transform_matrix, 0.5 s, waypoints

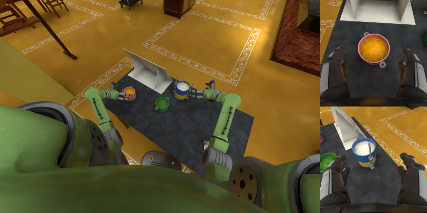R 617 -167 991, 66 48 -58, 59 -81 0, 126, tips 18 -71 147, 18 71 147, -18 71 147, -18 -71 147. L 537 404 905, 66 -25 -71, -36 -93 0, 126, tips 18 74 147, 18 -74 147, -18 -74 147, -18 74 147. Base. Camera 97 13 1603, 47 9 -88, 19 -98 0
right matrix: 0.465 0.588 0.662 0.617 0.339 -0.809 0.480 -0.167 0.818 0.001 -0.576 0.991; gripper: 0.126; thumb: 0.018 -0.071 0.147; index: 0.018 0.071 0.147; middle: -0.018 0.071 0.147; ring: -0.018 -0.071 0.147
left matrix: 0.660 -0.363 0.658 0.537 -0.260 -0.932 -0.253 0.404 0.705 -0.004 -0.710 0.905; gripper: 0.126; thumb: 0.018 0.074 0.147; index: 0.018 -0.074 0.147; middle: -0.018 -0.074 0.147; ring: -0.018 0.074 0.147
base: 0.000 0.000 0.000

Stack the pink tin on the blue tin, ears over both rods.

right matrix: 0.466 0.588 0.661 0.617 0.339 -0.809 0.480 -0.168 0.818 0.001 -0.576 0.991; middle: -0.018 0.072 0.147
left matrix: 0.659 -0.363 0.659 0.574 -0.254 -0.932 -0.259 0.389 0.708 0.003 -0.707 0.843
